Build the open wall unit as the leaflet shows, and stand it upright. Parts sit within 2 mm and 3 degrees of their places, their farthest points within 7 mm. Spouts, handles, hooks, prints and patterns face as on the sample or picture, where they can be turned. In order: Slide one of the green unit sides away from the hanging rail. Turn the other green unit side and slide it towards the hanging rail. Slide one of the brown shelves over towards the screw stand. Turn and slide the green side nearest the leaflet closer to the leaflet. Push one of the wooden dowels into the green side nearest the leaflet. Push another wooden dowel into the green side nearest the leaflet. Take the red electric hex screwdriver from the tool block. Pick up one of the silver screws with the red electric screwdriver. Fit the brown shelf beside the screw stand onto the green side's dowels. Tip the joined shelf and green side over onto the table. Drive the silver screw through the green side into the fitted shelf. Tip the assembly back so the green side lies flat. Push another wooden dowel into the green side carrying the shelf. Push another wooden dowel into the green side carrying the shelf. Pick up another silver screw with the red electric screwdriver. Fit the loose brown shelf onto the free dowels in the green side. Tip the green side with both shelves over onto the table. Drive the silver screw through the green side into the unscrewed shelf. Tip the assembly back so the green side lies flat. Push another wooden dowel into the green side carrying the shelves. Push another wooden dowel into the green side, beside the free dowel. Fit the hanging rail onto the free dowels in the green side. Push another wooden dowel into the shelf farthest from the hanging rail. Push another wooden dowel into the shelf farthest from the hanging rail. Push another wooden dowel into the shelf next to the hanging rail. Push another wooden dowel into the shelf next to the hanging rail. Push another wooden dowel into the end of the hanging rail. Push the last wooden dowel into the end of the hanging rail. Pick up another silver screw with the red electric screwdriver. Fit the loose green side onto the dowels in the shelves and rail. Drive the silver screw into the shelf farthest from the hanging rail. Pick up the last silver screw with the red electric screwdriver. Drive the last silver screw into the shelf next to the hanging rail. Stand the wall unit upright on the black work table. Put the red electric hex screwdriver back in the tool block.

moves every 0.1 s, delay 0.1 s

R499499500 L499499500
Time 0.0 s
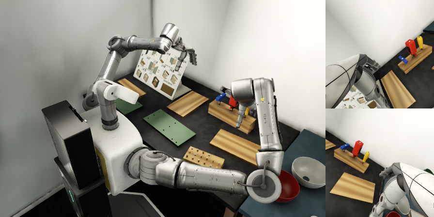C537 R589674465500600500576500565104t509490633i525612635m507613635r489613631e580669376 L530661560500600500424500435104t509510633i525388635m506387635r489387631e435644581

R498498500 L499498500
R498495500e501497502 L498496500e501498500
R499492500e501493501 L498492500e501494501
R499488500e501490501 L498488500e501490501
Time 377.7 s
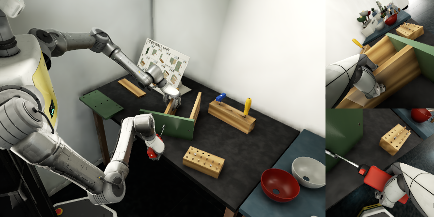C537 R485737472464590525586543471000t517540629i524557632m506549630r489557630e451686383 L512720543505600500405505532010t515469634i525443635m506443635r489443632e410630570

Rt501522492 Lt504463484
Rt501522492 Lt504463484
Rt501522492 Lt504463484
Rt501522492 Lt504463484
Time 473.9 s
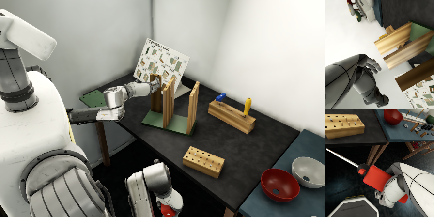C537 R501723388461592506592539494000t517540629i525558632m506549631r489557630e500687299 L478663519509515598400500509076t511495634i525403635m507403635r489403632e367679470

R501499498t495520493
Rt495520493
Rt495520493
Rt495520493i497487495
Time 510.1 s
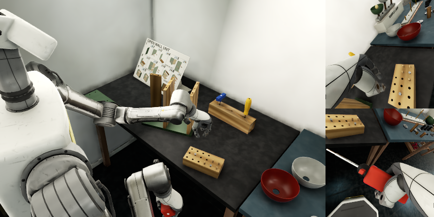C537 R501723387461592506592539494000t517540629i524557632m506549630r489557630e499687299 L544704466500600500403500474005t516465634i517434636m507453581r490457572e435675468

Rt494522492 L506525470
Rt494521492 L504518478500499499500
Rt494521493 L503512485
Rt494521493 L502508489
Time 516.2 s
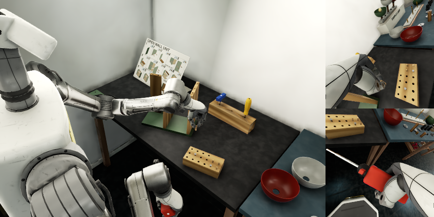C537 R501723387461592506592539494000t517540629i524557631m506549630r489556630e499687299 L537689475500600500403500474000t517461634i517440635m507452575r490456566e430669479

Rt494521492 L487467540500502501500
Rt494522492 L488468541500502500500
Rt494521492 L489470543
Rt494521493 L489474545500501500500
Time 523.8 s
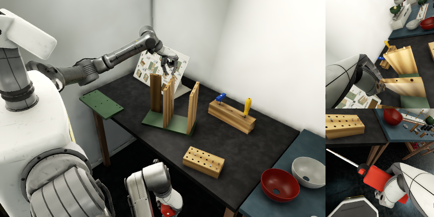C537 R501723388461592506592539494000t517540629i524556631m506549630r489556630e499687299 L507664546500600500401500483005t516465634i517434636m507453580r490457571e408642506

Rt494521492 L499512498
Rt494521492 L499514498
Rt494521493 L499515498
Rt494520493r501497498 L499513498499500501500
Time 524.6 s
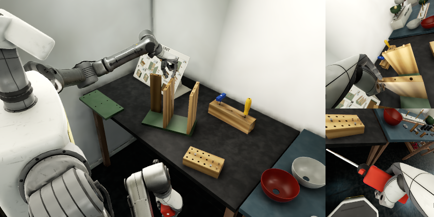C537 R501723387461592506592539494000t517540629i524557631m506549630r489556629e500687299 L507668546502600501402502483004t516465634i517436635m507453580r490457571e408645505

Rt494521493r500499500 L497507498
Rt494520493 L497498498
Rt494521493 L502488491
Rt494521493 L509478480500500501500
Rt494521493 L515476468500499500500i500501500
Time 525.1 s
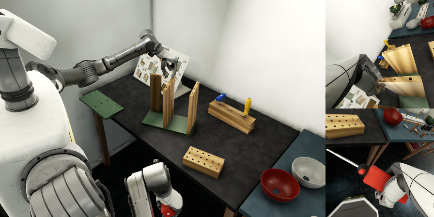C537 R501723388461592506592539494000t517540629i524557632m506549630r489556629e500687299 L507666545500600500401500483005t516465634i517433636m507453580r490457571e408644505

Rt494521492 L521482457500498500500
Rt494522492 L524489453
Rt494521492 L525494452500499500500
Rt494521493 L525500452500498500500
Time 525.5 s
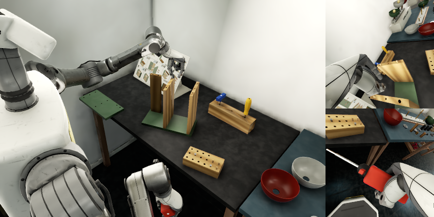C537 R501723387462592506592539494000t517540629i524557632m506549630r489556629e499687299 L516659529500600500402500481005t516465634i517434636m507453580r490457571e414645504

Rt494521493 L525504453
Rt494521493 L524510453500499500500
Rt494521492 L523515454500498500500
Rt494522492 L522520456
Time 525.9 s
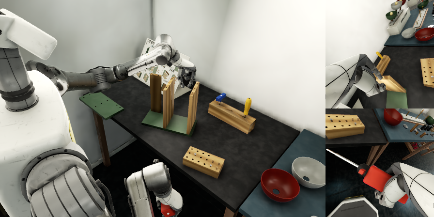C537 R501723388461592506592539494000t517540629i524557632m506549630r489556629e499687299 L528661509500600500402500478005t516465634i517434636m507453580r490457571e424649498

Rt494521492 L521524458500499500500
Rt494521493 L520528460500498500500
Rt494521493 L520531461
Rt494521493 L519533463
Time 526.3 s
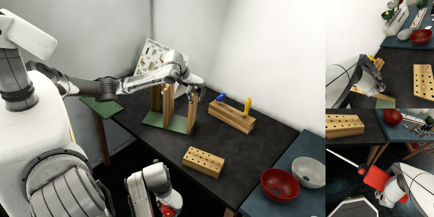C537 R501723387461592506592539494000t517540629i524557632m506549630r489556629e499687299 L538672491499600500403500475005t516465634i517434636m507453580r490457571e433657490

Rt494521492 L518535465500499499500
Rt494522492 L516537466500498499500
Rt494521492 L515538467
Rt494521493 L515539469500499500500
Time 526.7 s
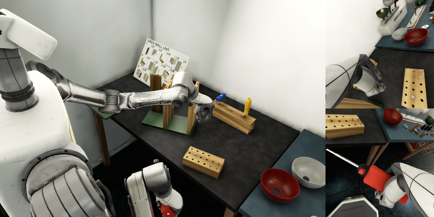C537 R501723387462592506592539494000t517540629i524557632m506549630r489556629e499687299 L547688475500600500404500474005t516465634i517434636m507453580r490457571e439665479

Rt494521493 L515539470
Rt494521493 L514538471500499499500
Rt494521492 L513536473
Rt494522492 L510529478500499499500
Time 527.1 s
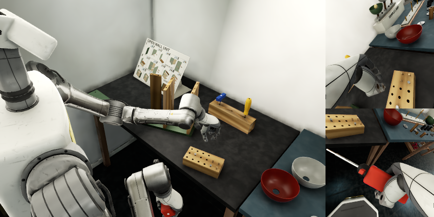C537 R501723387461592506592539494000t517540629i524557632m506549630r489556629e499687299 L554705462499600500404499472005t516465634i517434636m507453580r490457571e444671467

Rt494521492 L507522484
Rt494521493 L505515489
Rt494521493 L503510493
Rt494521493 L502506495
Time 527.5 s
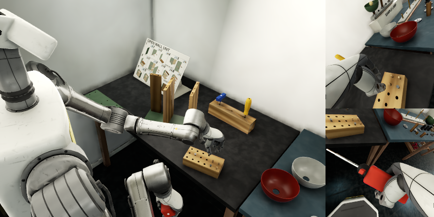C537 R501723387461592506592539494000t517540629i524557632m506549630r489556629e499687299 L558716454500600500404500472005t516465634i517434636m507453580r490457571e446674459

Rt494522492 L501504496500499500500
Rt494522492 L500502498
Rt494522492
Rt494521492
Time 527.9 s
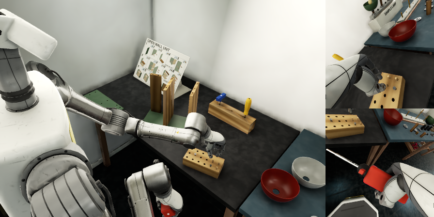C537 R501723387461592506592539494000t517540629i524557632m506549630r489556629e499687299 L559718452500600500404499471005t516465634i517434636m507453580r490457571e447674457

Rt494521492
Rt494521493
Rt493521493
Rt493521493
Rt494522492 L498499501
Rt494522492
Rt494522492
Rt494521492r500499500 L499499500
Rt494521492
Rt494521492 L499501500
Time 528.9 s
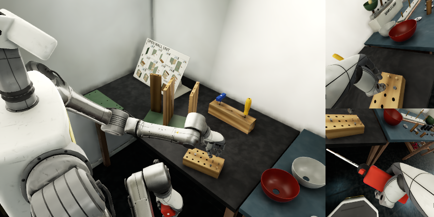C537 R501723387461592506592539494000t517540629i524557632m506549630r489556629e499687299 L559718453500600500404500471005t516465634i517434636m507453580r490457571e447674458

Rt493521493r500498499 L499508500
Rt493521493 L499514501
Rt493521493 L499514501
Rt494521492r500499500 L498511500
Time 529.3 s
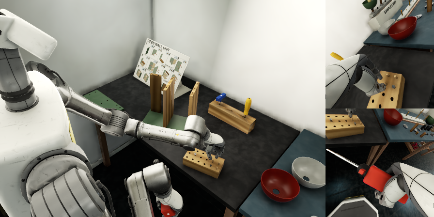C537 R501723387461592506592539494000t517540629i524557632m506549630r489556629e499687299 L559723453499600500404499471005t516465634i517434636m507453580r490457571e447675457

Rt494522492 L498508499
Rt494522492 L499506499
Rt493521492 L499504500
Rt493521492 L499502500
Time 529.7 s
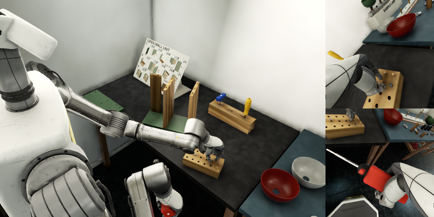C537 R501723387461592506592539494000t517540629i524557632m506549630r489556629e499687299 L559727453500600500404500471005t516465634i517434636m507453580r490457571e447676455

Rt493521493
Rt493521493
Rt493521493
Rt493522492 Li500500499
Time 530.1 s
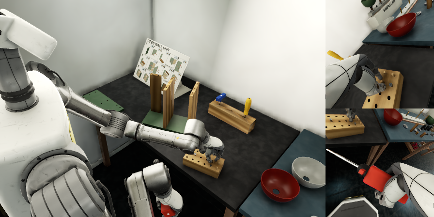C537 R501723387461592506592539494000t517540629i524557632m506549630r489556629e499687299 L559727453500600500404500471005t516465634i517434636m507453580r490457571e447676455

Rt494522492 Lt500498500i500503499
Rt493522492 Lt501495500i501505500
Rt493521492 Li500503500
Rt493521492 L498500500t500498500
Rt493521492 Lt500496499i500504499m500500498r500499498
Rt493521493 Lm500500497r500500497
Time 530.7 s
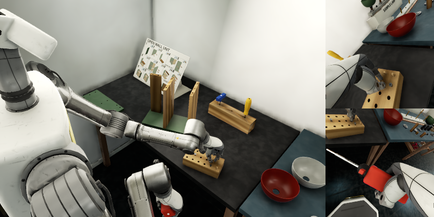C537 R501723387461592506592539494000t517540629i524557632m506549630r489556629e499687299 L559727453500600500404500471000t517461634i517438635m507453580r490457571e447676455

Rt493521493 L499500500m500500497r500500497
Rt493521493 Lt500496499m500500497r500499497
Rt493521492 Lt500496499m500500497
Rt493522492 L499498500t500496499
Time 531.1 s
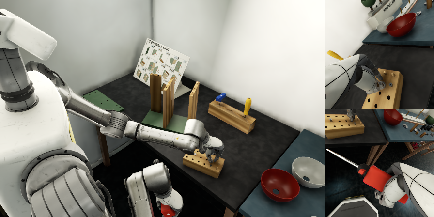C537 R501723387461592506592539494000t517540629i524557632m506549630r489556629e499687299 L559727453500600500404500471000t517460634i517439635m507453576r490456567e447676455

Rt493521492 L499496500t500496499
Rt493521492 L499494500
Rt493521492 L499492500
Rt493521493
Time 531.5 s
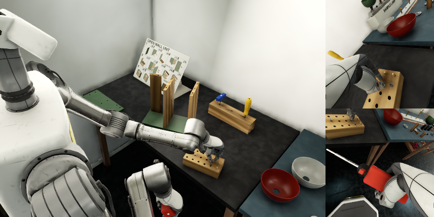C537 R501723387461592506592539494000t517540629i524557632m506549630r489556629e499687299 L559726453500600500404500471000t517459634i517439635m507453574r490455566e447676456

Rt493521493
Rt493521493
Rt493521492
Rt493522492
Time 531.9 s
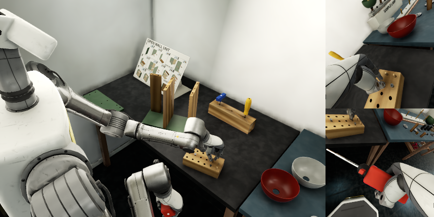C537 R501723387461592506592539494000t517540629i524557632m506549630r489556629e499687299 L559725453500600500404500471000t517459634i517439635m507453574r490455566e447676456

Rt493521492 L499497499e501497505
Rt493521492 L499489499501501499500e502494511
Rt493521492 L498479501e502493512
Rt493521493 L495470505e500492513
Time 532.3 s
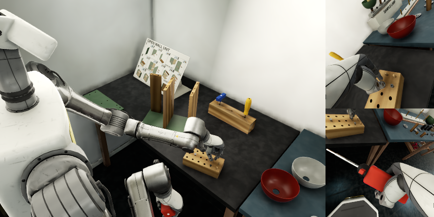C537 R501723387461592506592539494000t517540629i524557632m506549630r489556629e499687299 L559723453500600500404500471000t517459634i517439635m507453574r490455566e447675458

Rt493520493 L491464510
Rt493521493 L484463520500501500500
Rt493521492 L478464527
Rt493521492 L476465531499502501500
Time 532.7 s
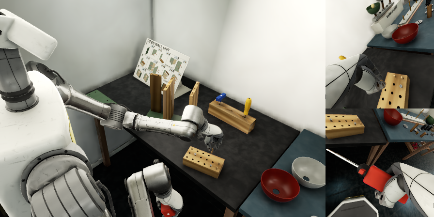C537 R501723387461592506592539494000t517540629i524557632m506549630r489556629e499687299 L555709458501600501404501472000t517459634i517439635m507453574r490455566e444672466

Rt493521492 L475465532
Rt493521493 L475466532500502500500
Rt493520493 L475467533t500497499i501505498
Rt493521493 L474468534500501501500e482483529
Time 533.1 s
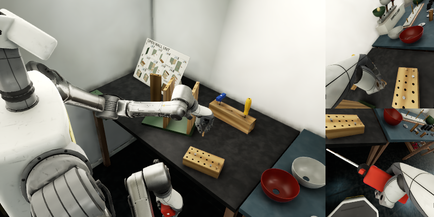C537 R501723387461592506592539494000t517540629i524557632m506549630r489556629e499687299 L545694471501600501403501475000t517459634i517439635m507453574r490455566e435668477

Rt493521492 L473470534500502501500
Rt493521492 L473472535t500496499i500503499
Rt493521492 L473473536499502501500
Rt493521493 L472474536
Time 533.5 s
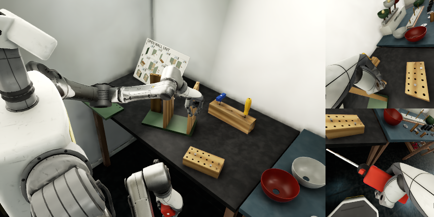C537 R501723387461592506592539494000t517540629i524557632m506549630r489556629e499687299 L533681486501600501403501477000t517460634i517440635m507453574r490455566e426662489

Rt493520493 L471476536500501500500
Rt493521493 L471478537500502500500
Rt493521492 L470481538500502500500
Rt493521492 L470484538500502500500
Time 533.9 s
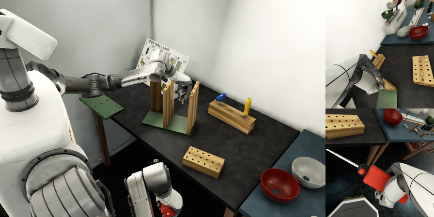C537 R501723387461592506592539494000t517540629i524557632m506549630r489556629e499687299 L519670505501600500402501480000t517460634i517440635m507453574r490455566e411652500

Rt493521492 L471485537
Rt493521493 L474488532500501501500
Rt493520493i498488495 L479490526
Rt493521493 L484493520500501500500
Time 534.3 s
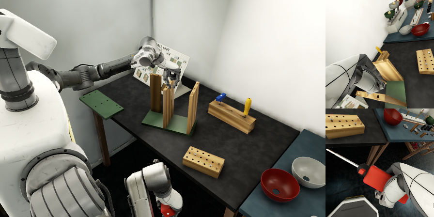C537 R501723388461592506592539494000t517540629i524557632m506549630r489556629e499687299 L508665519501600500402501482000t517460634i517440635m507453574r490455566e402647504

Rt493521493 L488495514501501500500
Rt493521492i499489496r500498499 L492496509
Rt493521492 L495496505
Rt493521492
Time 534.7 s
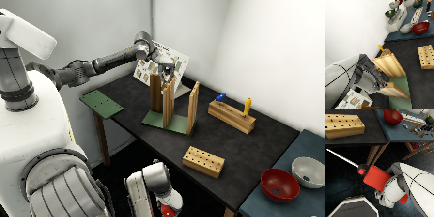C537 R501723388461592506592539494000t517540629i523556631m506549630r489556629e499687299 L503663526501600501401501483000t517460634i517440635m507453574r490455566e397644506

Rt493521493r500499500 L499499499
Rt493521493 L499499499
Rt493521493
Rt493521492
Rt493521492
Rt493521492 L500499497
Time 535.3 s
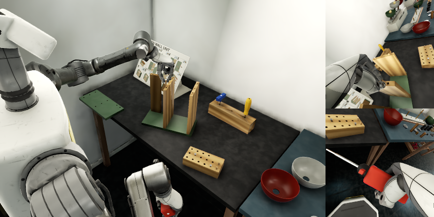C537 R501723388461592506592539494000t517540629i524557631m506549630r489556629e499687299 L502663527501600501401501483000t517460634i517440635m507453574r490455566e397644506

Rt493521493
Rt493521493
Rt493521493 L500498498
Rt493521492
Rt493522492
Rt493521492 L500500499
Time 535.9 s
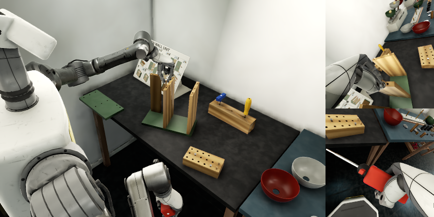C537 R501723388461592506592539494000t517540629i524557631m506549630r489556629e499687299 L502663526500600501401501483000t517460634i517440635m507453574r490455566e397644506

Rt493521493 L501502500499500501500
Rt493521493 L501503500
Rt493521493 L501502500
Rt493521492 L501500500
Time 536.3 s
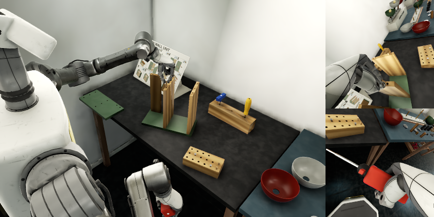C537 R501723388461592506592539494000t517540629i524557631m506549630r489556629e499687299 L503664527500600499401499483000t517460634i517440635m507453574r490455566e398644506

Rt493522492
Rt493521492
Rt493521492
Rt493521492
Rt493521493 L499499497499500501500
Rt493520493 L498500496
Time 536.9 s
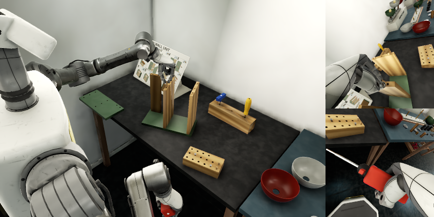C537 R501723388461592506592539494000t517540629i524557631m506549630r489556629e499687299 L503665527499600499401499483000t517460634i517440635m507453574r490455566e398644506

Rt493521493 L498500496
Rt493521492 L498501497500500501500
Rt493521492 L500501498
Rt493521492 L501501499
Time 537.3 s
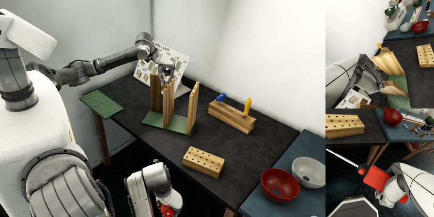C537 R501723388461592506592539494000t517540629i524557631m506549630r489556629e499687299 L503666526498600499401498483000t517460634i517440635m507453574r490455566e398644506

Rt493521493 L500502499
Rt493520493r500498499 L499503499
Rt493521493 L499503498
Rt493521492
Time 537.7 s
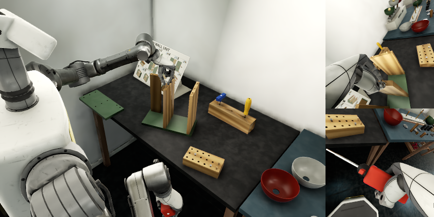C537 R501723388461592506592539494000t517540629i524557631m506549630r489556629e499687299 L503667526498600498401498483000t517460634i517440635m507453574r490455566e398645505

Rt493521492r500499500
Rt493521492 L500499499
Rt493521493
Rt493521493 Lt500498500i500501500
Rt493521493 Lt500500499i500499500
Rt493521492 Lt500501500
Rt493522492 Li500499500
Rt493521492 Lt500501500i500499500
Rt493521492 Lt500501500i500498500
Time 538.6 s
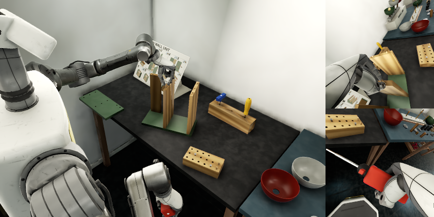C537 R501723388461592506592539494000t517540629i524557631m506549630r489556629e499687299 L503667526498600498401497483000t517462634i517439635m507453574r490455566e398645505

Rt493521492 Lt500502500i500497500
Rt493521493 Lt499503500m500500501r500500501
Rt493520493 Li499498500m500500502r500501503
Rt493521493 Li499498500m500501503r500501504
Rt493521492 L499494499m500501503
Rt493521492 L499487498m499500502r500500502
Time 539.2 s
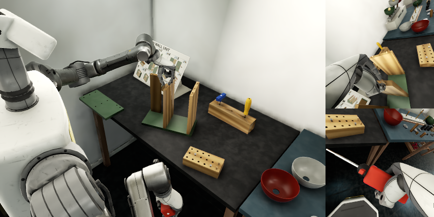C537 R501723388461592506592539494000t517540629i524557631m506549630r489556629e499687299 L503667526498600498401497483004t516465634i517435635m507454577r490456570e398645505

Rt493521492 L496485497500500499500i500499501m499499502
Rt493521493 L491489495501500498500
Rt493521493 L490494494m500499502
Rt493521493 L493498496m500500501
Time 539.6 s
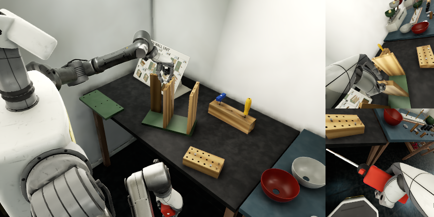C537 R501723388461592506592539494000t517540629i524557631m506549630r489556629e499687299 L501662525500600500401499483005t516465634i517433636m506453579r490456571e396643506

Rt493521492 L497500498500501499500
Rt493522492
Rt493521492 L500499498500500500500
Rt493521492
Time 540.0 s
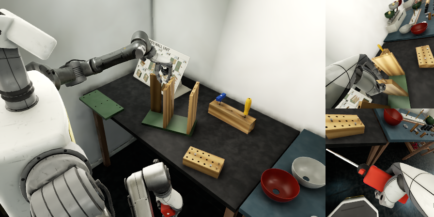C537 R501723388461592506592539494000t517540629i524557631m506549630r489556629e499687299 L500663525501600500401500484005t516465634i517434636m507453580r490456571e394644506

Rt493521492 L499498498
Rt493521493 L499499499
Rt493520493r500498499 L500501498501499500500
Rt493521493 L500505498
Rt493521492 L499508498
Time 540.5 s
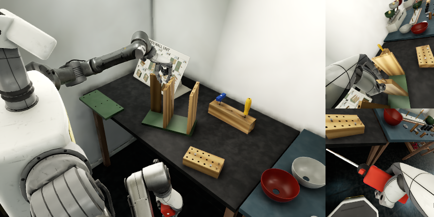C537 R501723388461592506592539494000t517540629i524557631m506549630r489556629e499687299 L500663525500600500401500483005t516465634i517434636m507453580r490456571e394644506

Rt493521492 L499510498
Rt493521492r500499500 L499512499500500501500
Rt493521493 L499514499
Rt493521493 L499515498
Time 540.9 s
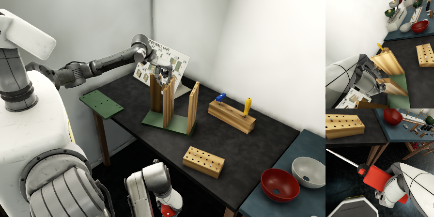C537 R501723387462592506592539494000t517541629i524557631m506549630r489556629e499687299 L500667525500600500402500483005t516465634i517434636m507453580r490456571e394646505

Rt493521493 L499513498i499499500
Rt493521492
Rt493522492
Rt493521492
